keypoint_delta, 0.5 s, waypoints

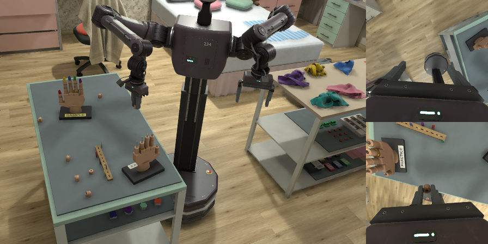R -131 886 1321, 0 100 0, -73 0 69, 19. L 355 712 1163, 0 100 0, -99 0 11, 110. Base. Camera 1978, 6 59 81, 99 -10 0

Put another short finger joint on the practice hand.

R500500500486500513514500487 L500500499 B611566456
